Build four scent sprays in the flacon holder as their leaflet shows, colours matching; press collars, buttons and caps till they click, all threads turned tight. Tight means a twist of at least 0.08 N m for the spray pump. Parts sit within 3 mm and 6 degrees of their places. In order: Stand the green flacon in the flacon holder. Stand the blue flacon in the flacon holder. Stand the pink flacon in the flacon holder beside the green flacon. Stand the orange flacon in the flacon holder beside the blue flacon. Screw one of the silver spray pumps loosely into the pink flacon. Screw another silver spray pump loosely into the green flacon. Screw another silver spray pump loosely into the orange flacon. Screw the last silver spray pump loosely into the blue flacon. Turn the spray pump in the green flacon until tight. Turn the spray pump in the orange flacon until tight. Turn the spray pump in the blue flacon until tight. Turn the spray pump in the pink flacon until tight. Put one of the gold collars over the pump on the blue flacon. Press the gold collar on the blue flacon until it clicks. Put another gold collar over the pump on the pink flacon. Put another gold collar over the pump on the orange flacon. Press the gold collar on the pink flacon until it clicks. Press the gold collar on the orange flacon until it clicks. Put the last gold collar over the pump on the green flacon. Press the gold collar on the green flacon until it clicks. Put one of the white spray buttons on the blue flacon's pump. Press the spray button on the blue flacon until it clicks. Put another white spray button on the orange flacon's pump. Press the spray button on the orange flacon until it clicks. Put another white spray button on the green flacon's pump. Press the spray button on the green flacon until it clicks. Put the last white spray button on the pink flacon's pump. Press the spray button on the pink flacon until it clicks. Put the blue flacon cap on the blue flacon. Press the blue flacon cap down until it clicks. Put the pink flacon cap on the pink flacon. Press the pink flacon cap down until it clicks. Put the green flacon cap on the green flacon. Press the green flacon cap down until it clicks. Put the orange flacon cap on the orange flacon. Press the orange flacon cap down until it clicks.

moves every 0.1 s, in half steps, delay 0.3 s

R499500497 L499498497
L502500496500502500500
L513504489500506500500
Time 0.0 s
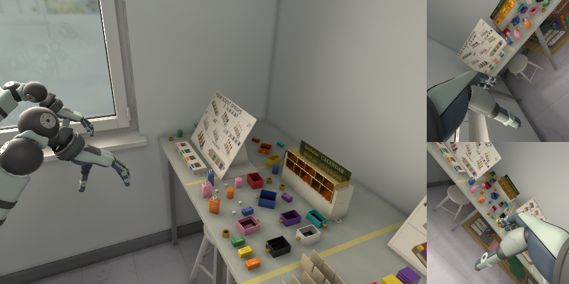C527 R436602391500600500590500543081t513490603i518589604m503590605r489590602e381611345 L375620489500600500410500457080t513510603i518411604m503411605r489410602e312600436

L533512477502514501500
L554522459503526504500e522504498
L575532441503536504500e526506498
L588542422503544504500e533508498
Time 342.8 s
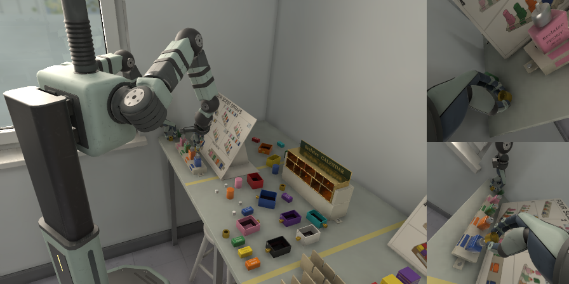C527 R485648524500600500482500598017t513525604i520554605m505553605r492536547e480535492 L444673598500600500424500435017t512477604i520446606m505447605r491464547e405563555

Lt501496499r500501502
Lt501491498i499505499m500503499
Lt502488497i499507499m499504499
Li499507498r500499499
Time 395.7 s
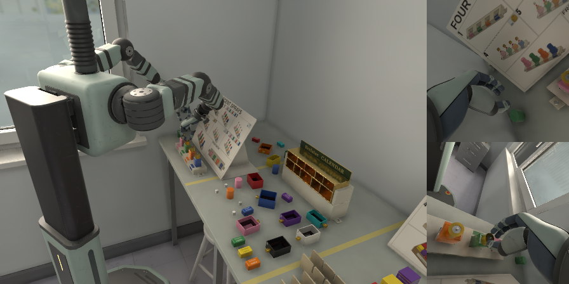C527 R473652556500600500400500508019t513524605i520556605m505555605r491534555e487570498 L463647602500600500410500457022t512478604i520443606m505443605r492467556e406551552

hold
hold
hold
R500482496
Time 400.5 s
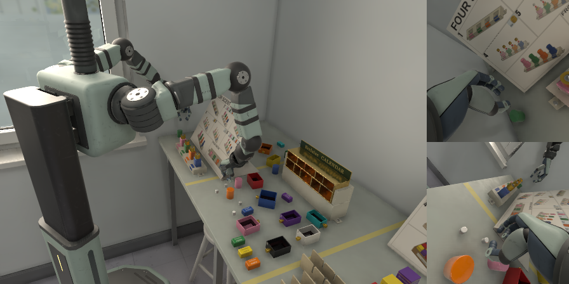C527 R517667492500600500455500589012t514522590i514556591m505537563r491534556e518555466 L463647601500600500410500457022t512478604i520443606m505443605r492467556e406551552

R497498502
R497498502
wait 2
R498518501
R499536503
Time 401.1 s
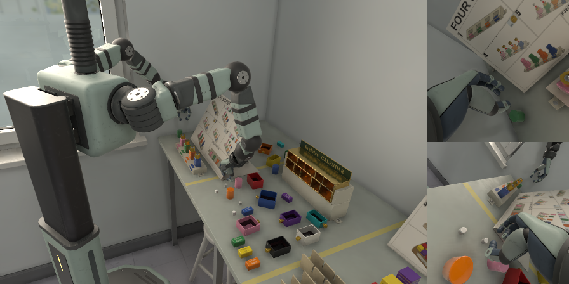C527 R517667493500600500455500589012t514522590i514556591m505537563r491534556e517555466 L463647601500600500410500457022t512478605i520443606m505443605r492467556e406551552

R501544502
R501538502502500499500
R497524499
hold
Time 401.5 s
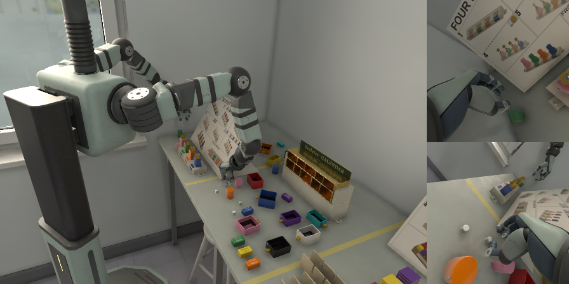C527 R517673493500600499455500589012t514522590i514556591m505537563r491534556e518561467 L463647601500600500410500457022t512478605i520443606m505443605r492467556e406551552

hold
hold
R499500498t500503500i500497500
Rt500505500i500496500
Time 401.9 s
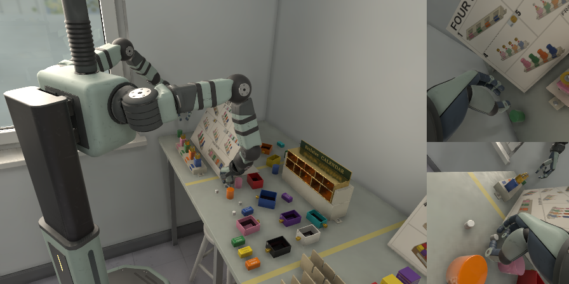C527 R517677493500600500455500589012t514522590i514556591m505537563r491534556e519564467 L463647601500600500410500457022t512478604i520443606m505443605r492467556e406551552

Ri500496500
Ri500496500
Ri500496500
Rt500501500i500495500
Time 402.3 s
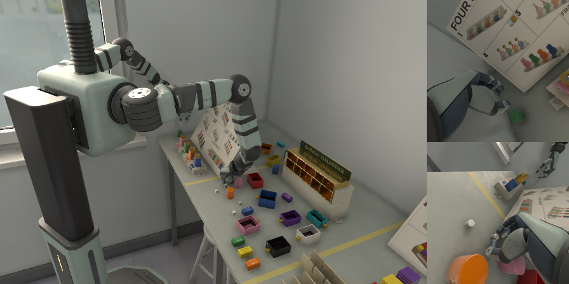C527 R517677493500600500455500589007t514525590i515554591m505536562r491534556e519565467 L463647601500600500410500457022t512478605i520443606m505443605r492467556e406551552

Rt500502500i500495500
R497496499t500499500i500499500
R497478499t501501498i501498498m500500498r500500499
R497456499t501503498m500500497r500500497
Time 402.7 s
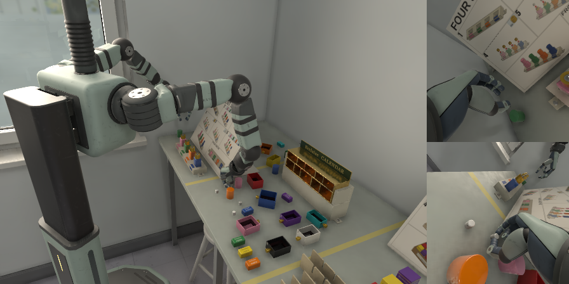C527 R517677493500600500455500589003t514527591i515549592m505536562r491534556e519565466 L463647601500600500410500457022t512478605i520443606m505443605r492467556e406551552

R493432507t501505498i501496498
R483418515t500504499m500500497
R467418530r500500498
R452426544m500500497r500500498
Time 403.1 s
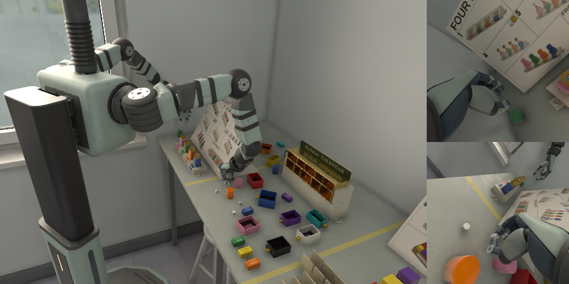C527 R517671493500600500455500589003t515527590i516549591m505536560r491534554e518561466 L463647601500600500410500457022t512478604i520443606m505443605r492467556e406551552

R440448559500502500500r500500498
R432468565m500500497r500500498
R426484570500502500500
R426488570500502500500
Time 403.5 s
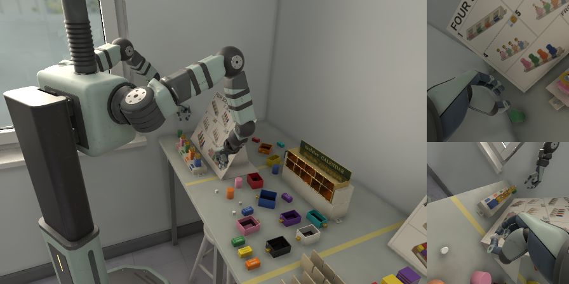C527 R508654502500600500455500589002t514528590i516548591m505537557r491534551e510542471 L463646601500600500410500457022t512478604i520443606m505443605r492467556e406551552

R429490568500502500500m500501499r500501499
R431492564
R449502546
R469512529
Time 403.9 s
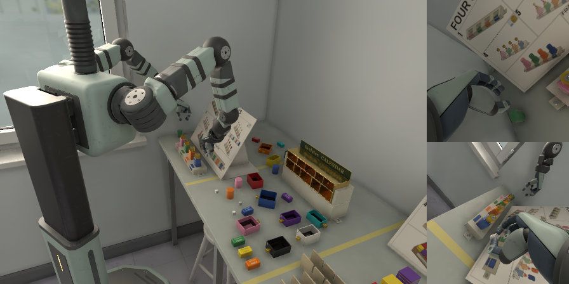C527 R493651517500600500457500590002t514528590i516548591m505537554r491534549e499538481 L463647601500600500410500457022t512478605i520443606m505443605r492467556e407551552

R486512511
hold
hold
hold
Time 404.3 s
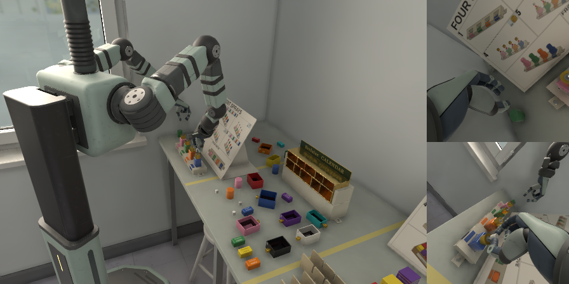C527 R485653525500600500457500590002t514528590i516548591m505537554r491535549e494540486 L463647602500600500410500457022t512478605i520443606m505443605r492467556e407551552

R499498498500502500500
hold
hold
hold
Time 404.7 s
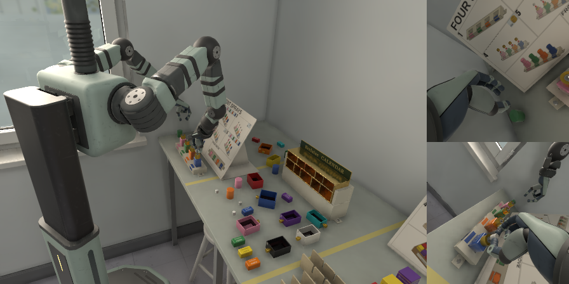C527 R486653524500600500457500590002t514528590i516548591m505537554r491535549e494540486 L463647601500600500410500457022t512478605i520443606m505443605r492467556e407551552

hold
hold
R501500497
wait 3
R502504499
R503512501
R503516501
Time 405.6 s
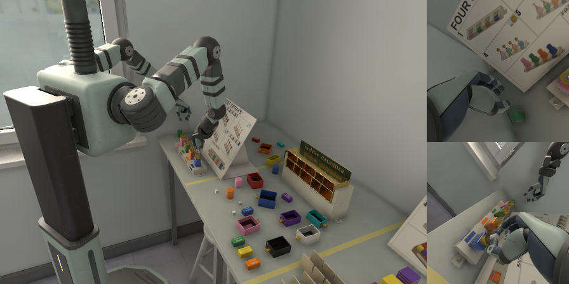C527 R486653524500600500458500591002t514528590i516548591m505537554r491535549e494540486 L463647601500600500410500457022t512478604i520443606m505443605r492467556e406551552

R500514500
R499508498
hold
hold
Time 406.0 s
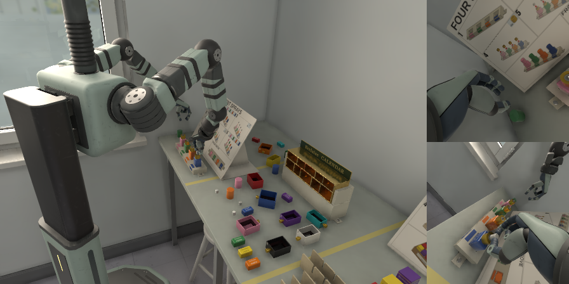C527 R486656525500600500458500591002t514528590i516548591m505537554r491535549e495542487 L463647601500600500410500457022t512478605i520443606m505443605r492467556e406551552

hold
hold
R499500498t501502500i500498500
Rt500500501i500499500
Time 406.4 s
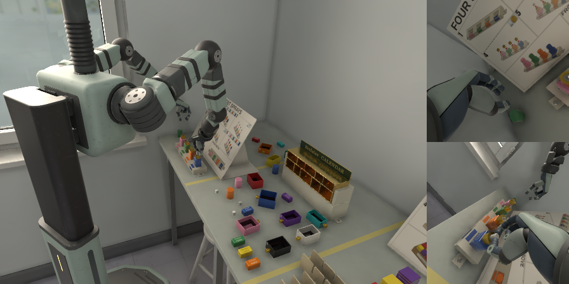C527 R486656525500600500457500591002t514528590i516548591m505537554r491535549e495543487 L463647601500600500410500457022t512478605i520443606m505443605r492467556e406551552

Rt500499500i500501500
R501500497
Rt500499500i500502500
R501496497t500498500
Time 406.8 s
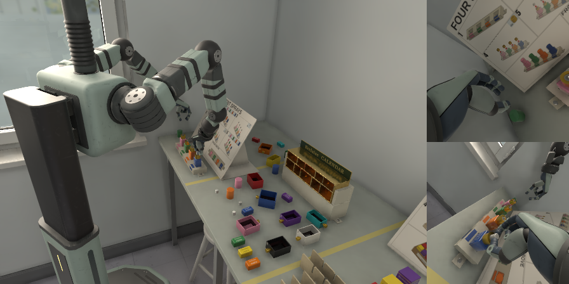C527 R486656525500600500458500591004t515527590i516549591m505537554r491535549e495543487 L463647601500600500410500457022t512478605i520443606m505443605r492467556e406551552

R498486497t500496500i500504500
R498478497t500497500
R499476498t500499500i499503500m500499503r500499502
R499480498i499502500m500500505r500499504
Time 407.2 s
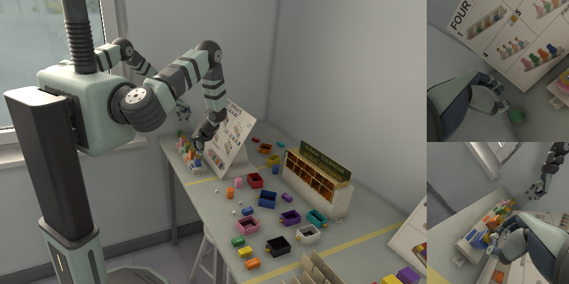C527 R487655525500600500458500591007t514525590i516551591m505537554r491535549e495542486 L463647602500600500410500457022t512478605i520443606m505443605r492467556e406551552

R499486498m500499506r500499505
Rm500500505r500500504
hold
Rm500500502
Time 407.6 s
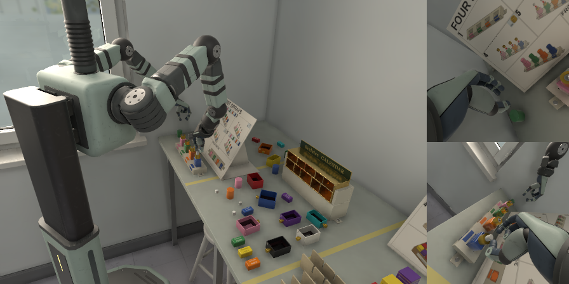C527 R487651525500600500457500591010t514524590i515555591m505537559r491534553e494539485 L463647601500600500410500457022t512478605i520443606m505443605r492467556e406551552

Rr500500501
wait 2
R498500501t500503500i500497500
R497500502t500504500i500495500
hold
R497500499t500503500i500495500
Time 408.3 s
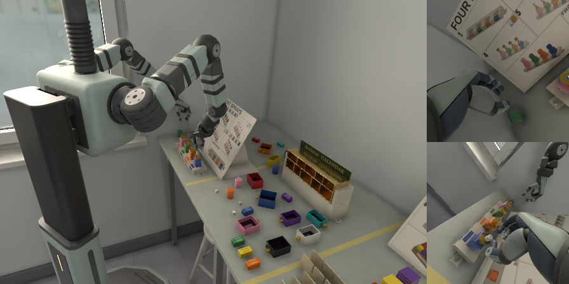C527 R487651525500600500458500591009t514524590i515554591m505536562r491534555e494539485 L463647601500600500410500457022t512478605i520443606m505443605r492467556e406551552

Ri500495500
R499502498i500495500
R499502498t500502500i501495500
R499502498t500503501i501495500
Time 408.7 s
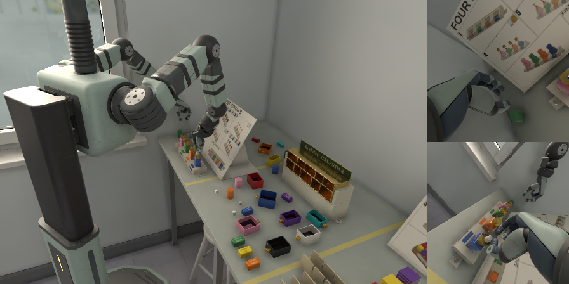C527 R486652525500600500458500591002t514528590i515548592m505536562r491534555e494539485 L463647601500600500410500457022t512478604i520443606m505443605r492467556e406551552

R499502498t500504500
R499504498t500504500
R499504498t500504500
R499506498t500504500
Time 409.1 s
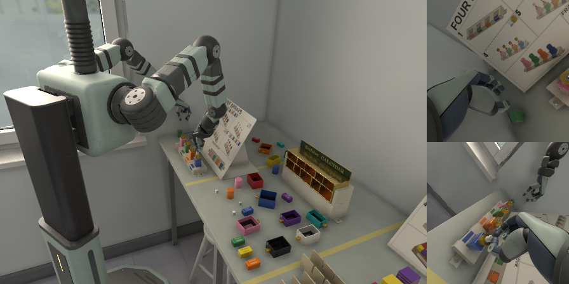C527 R486652525500600500458500591000t515531591i516543592m505536562r491534555e494540486 L463647601500600500410500457022t512478605i520443606m505443605r492467556e406551552

R499508498t500501499i500498499
R498510497t500502498i500497498m500500498r500500498
R498512497t501503498i501496498
R498514497t501504498i501496498m500500497r500500497
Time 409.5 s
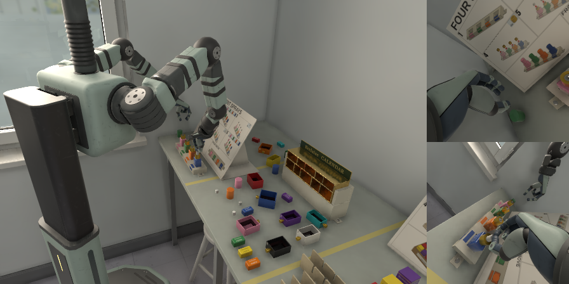C527 R486654525500600500458500591000t514534591i516543592m505536562r491534555e495541486 L463647601500600500410500457022t512478605i520443606m505443605r492467556e406551552

R500516496m500500497
R500516496r500500498
R499516494m500500497r500500498
R499518494r500500498
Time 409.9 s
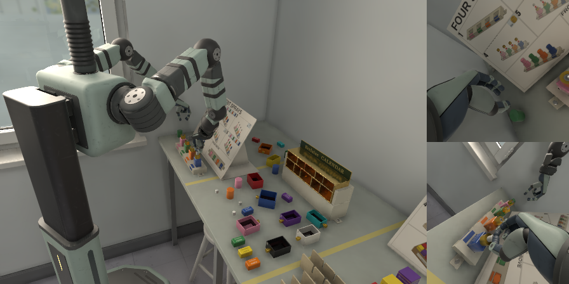C527 R486655526500600501458500591000t514533589i517542590m505536559r491534552e495542487 L463646601500600500410500457022t512478604i520443606m505443605r492467556e407551552

Rm500500497r500500498
hold
hold
R499506494t501503500i500498500m500501500r500501500
R499496494t500498501i499504501m500500503r500500502
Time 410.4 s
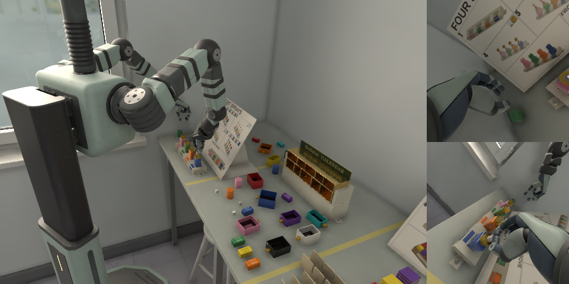C527 R486655526500600501458499591000t514533589i517541589m505536555r491534550e495542487 L462646601500600500410500457022t512478604i520443606m505443605r492467556e407552552

R499490494t500491503i498512502m500500505r500499505
R498484497t500489502i498515502m500500505r500500505
R498482497t500492501i498511501m500500505r500500504
R498482497t500496499
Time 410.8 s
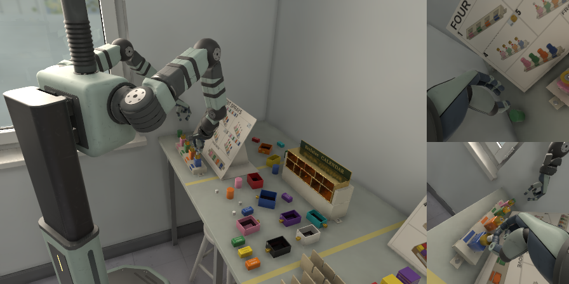C527 R486654525500600500458500591000t514530590i516546591m505536557r492534552e495541486 L463647602500600500410500457022t512478604i520443606m505443605r492467556e406552552

hold
hold
hold
hold
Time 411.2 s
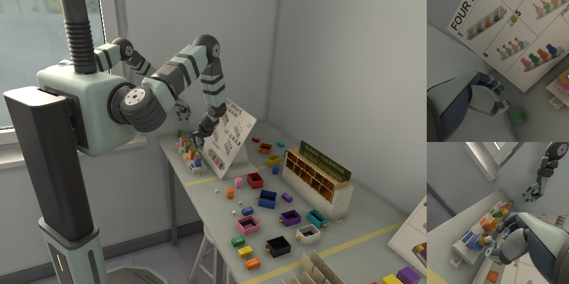C527 R486651525500600500457500591012t514523590i514557592m505536562r491534556e494538485 L463646601500600500410500457022t512478604i520443606m505443605r492467556e406551552

hold
R503486489500494500500
R510476478499484503500
R523486450497466507500
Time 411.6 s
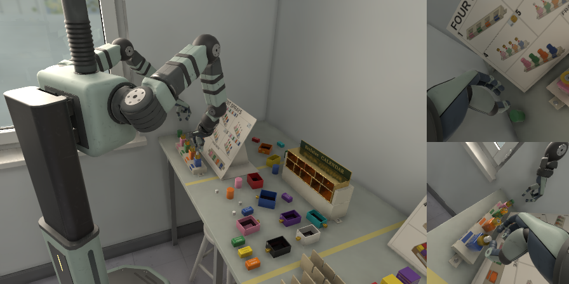C527 R486651525500600500457500591012t514522590i514557592m505536562r491534556e494538485 L463647601500600500410500457022t512478605i520443606m505443605r492467556e406551552

R536506426494448509500
R544516412492438510500
R546516408491434508500
R545514409489434509500
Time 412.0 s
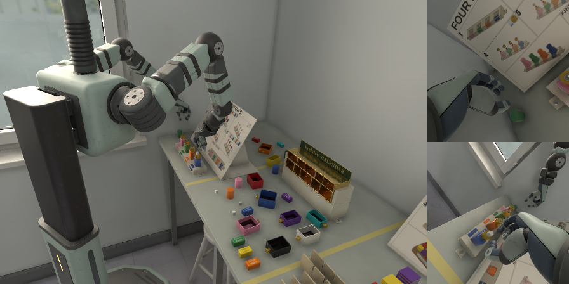C527 R491649516497600497438500578012t514522590i514557592m505536562r491534556e499538481 L462646601500600500410500457022t512478605i520443606m505443605r492467556e406551552

R544514407488434507500
R540518409487434506500
R536522417488436503500
R527538441491456501500
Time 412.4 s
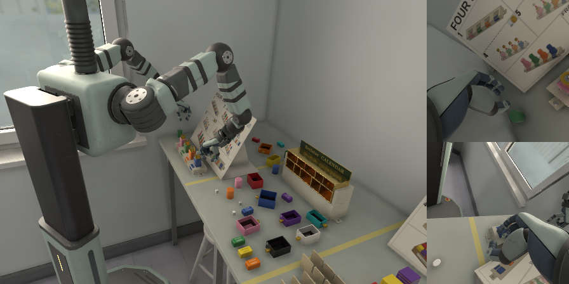C527 R501653496494599488409500541012t514522590i514557592m505536562r491534556e505545479 L463647601500600500410500457022t512478604i520443606m505443605r492467556e406551552

R516552464496476500500
R504554483
R499546494
R497528499
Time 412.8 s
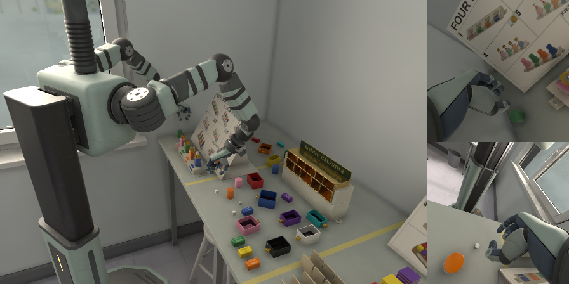C527 R507660483498598481400500509012t514522590i514557592m505536562r491534556e506555482 L463647601500600500410500457022t512478605i520443606m505443605r492467556e406551552

hold
hold
hold
hold
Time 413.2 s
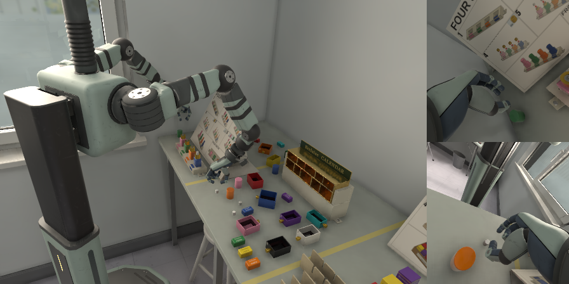C527 R507667483498598481400500508012t514522590i514557592m505536562r491534556e507561483 L463647601500600500410500457022t512478605i520443606m505443605r492467556e406551552

hold
R497518499
R494536499
R496544498
R497538499
R497524499
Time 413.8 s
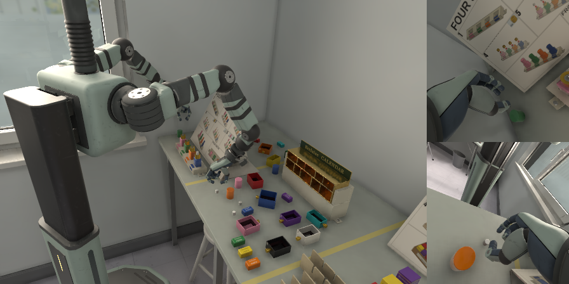C527 R507670483498598480400500508012t514522590i514557592m505536562r491534556e507565483 L463647601500600500410500457022t512478604i520443606m505443605r492467556e406551552

hold
hold
hold
hold
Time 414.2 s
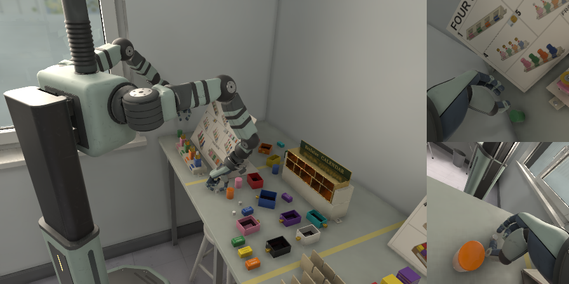C527 R507676483498598480400500509012t514522590i514557592m505536562r491534556e508570482 L463647601500600500410500457022t512478605i520443606m505443605r492467556e406551552

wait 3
Rt500503501i500496500
R497500499t500505501i500495500
Ri501495500
Ri501495500
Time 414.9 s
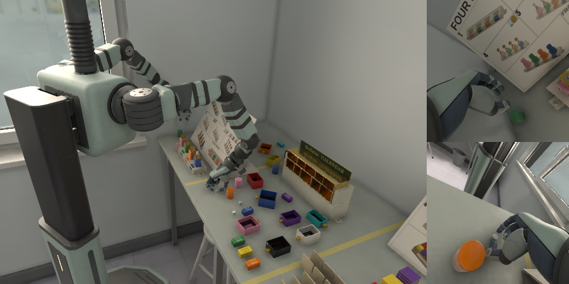C527 R507676483498598480400500509012t514522590i514557592m505536562r491534556e508570482 L463647601500600500410500457022t512478604i520443606m505443605r492467556e406551552

Ri501495500
Rt500501500i500495500
Rt500498499i500498499
R497494499t500500498i500498498m500500499r500500499
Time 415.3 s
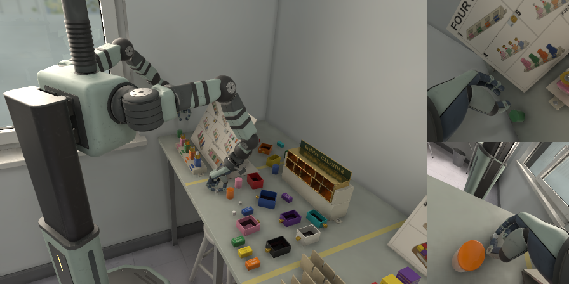C527 R507677483498598480400500509004t514527591i515551592m505536562r491534556e508570482 L463647601500600500410500457022t512478605i520443606m505443605r492467556e406551552

R497476499t501502498i501498498m500500497r500500497
R497454499t501504498i501497499
R497426502m500500497
R494404506i500497499m500500497r500500498
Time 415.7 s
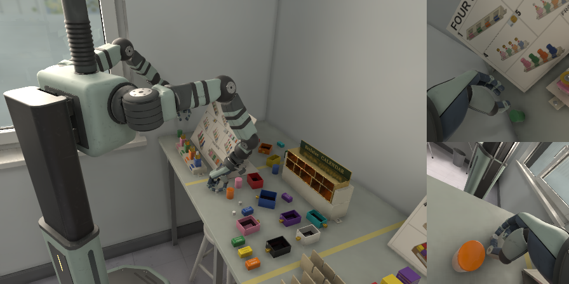C527 R507676483498598480400500509004t514526590i515548591m505536562r491534555e508568482 L463647601500600500410500457022t512478605i520443606m505443605r492467556e406551552

R486398523i500496499r500500498
R477404543t500504499m500500497r500500498
R466426566r500500498
R456450584i501496498r500501498
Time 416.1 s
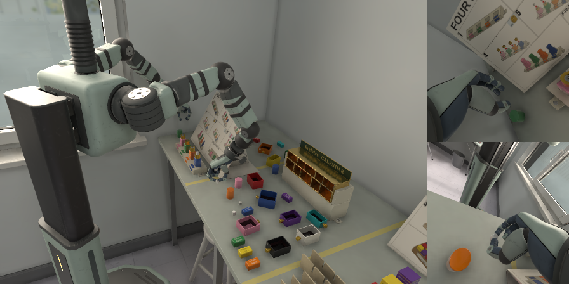C527 R506660484498598481400500509002t515527590i516548591m505537558r492534552e504552483 L463647601500600500410500457022t512478605i520443606m505443605r492467556e406551552

R451472596
R449488600m500501499r500501499
R447498601
R449500600500500500500
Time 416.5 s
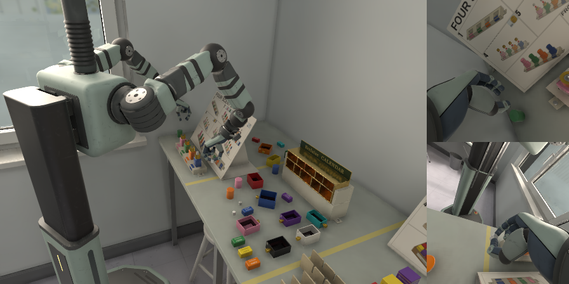C527 R499646499498598480400500508002t514527590i516547592m505537555r491534549e498544485 L463647601500600500410500457022t512478605i520443606m505443605r492467556e406551552

R449500600
R448502598
R451508592
R457516583
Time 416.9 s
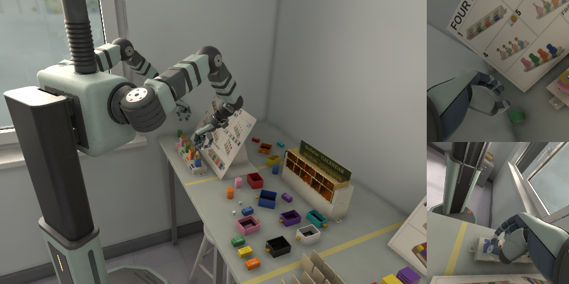C527 R489645521499598480400500508003t514527590i516547592m505538554r491535549e495551490 L463647601500600500410500457022t512478605i520443606m505443605r492467556e407551552

R472532550
R487542517
R497530499
hold
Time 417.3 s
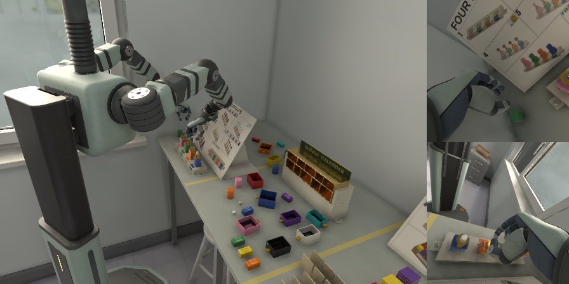C527 R480648540499598480400500508003t514527590i516547592m505538554r491535549e493565495 L463647602500600500410500457022t512478605i520443606m505443605r492467556e406551552

hold
hold
hold
hold
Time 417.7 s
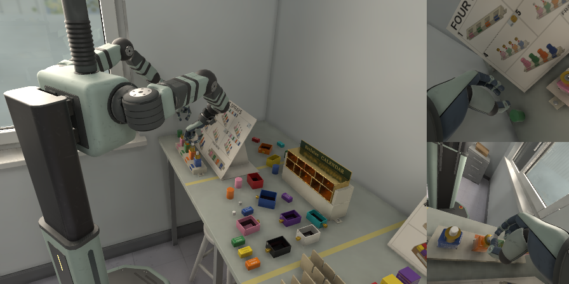C527 R479653541499598480400500508003t514527590i516547592m505538554r491535549e492568495 L463647601500600500410500457022t512478604i520443606m505443605r492467556e406551552

hold
R499498494
hold
hold
hold
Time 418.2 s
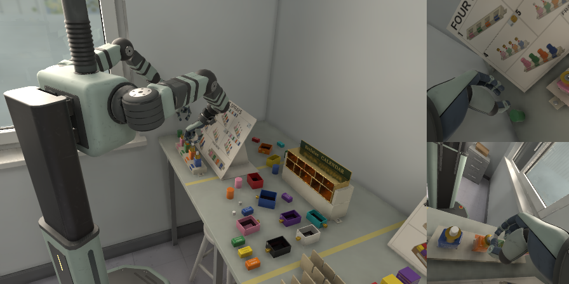C527 R479653541499598480400500508003t514527590i516547592m505538554r491535549e492568495 L463647602500600500410500457022t512478604i520443606m505443605r492467556e406551552

R496506498
R493512497
R493514497
R496512498
R498508497
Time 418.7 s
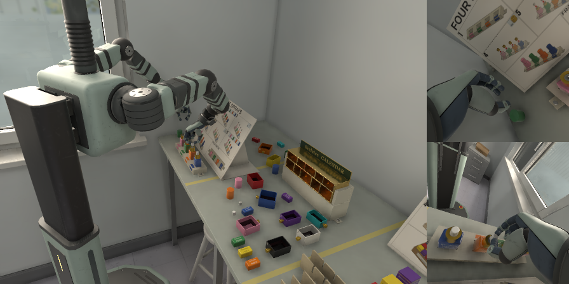C527 R479654541499598480400500508003t514527590i516547592m505538554r491535549e492569496 L463647602500600500410500457022t512478604i520443606m505443605r492467556e406551552

hold
Rt501503500r500501499
hold
hold
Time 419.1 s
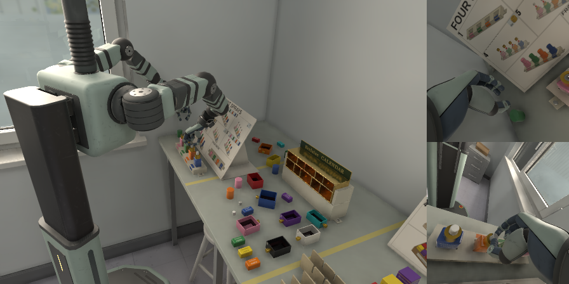C527 R479656541499598480400500508003t514527590i516547592m505538554r491535549e492570496 L463647601500600500410500457022t512478605i520443606m505443605r492467556e406551552

R500500496t500502500i500498499
R500498496t500500499i500501500r500499501
hold
R500500496t500499500i500501500
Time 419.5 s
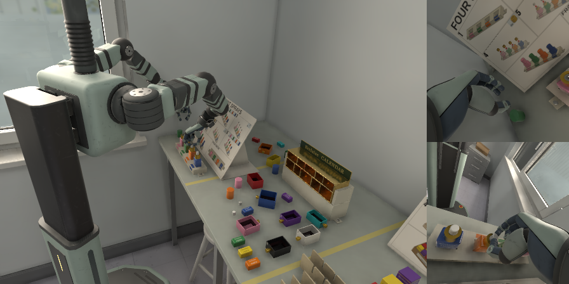C527 R479656541499598480400500508003t514527591i516547591m505538554r491536548e492570496 L463647602500600500410500457022t512478604i520443606m505443605r492467556e406551552

R502500496t500499500i500501500
R502496496t500498500i500501500
R501488497t500495500i500505500
R498478497t500496500i499506500m500499504r500499503
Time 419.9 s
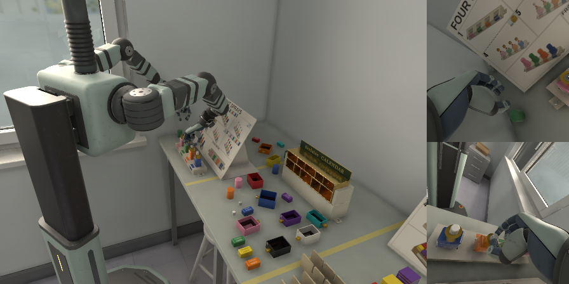C527 R479656541499598480400500508005t514526590i516549592m505538554r491535549e492571496 L463647602500600500410500457022t512478605i520443606m505443605r492467556e406551552

R498476497t500499500i499505500m500500505r500499504
R498480497503500501500t500502500m500500505r500499505
R497488495512500500500m500500504
R497494495521500499500r500500502
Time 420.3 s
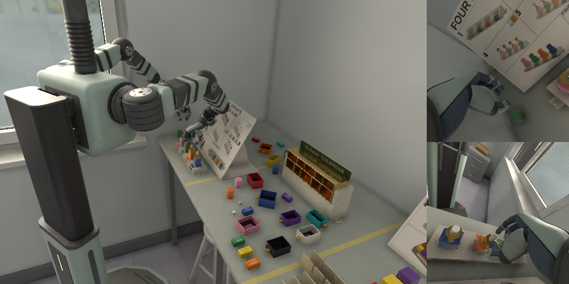C527 R479653541499598480400500508012t514521590i515554592m505537558r492534551e492568495 L463647601500600500410500457022t512478605i520443606m505443605r492467556e406551552

R497498495527500498500m500500502r500500501
R497498495527500498500m500500501r500500501
hold
R498498497504500500500
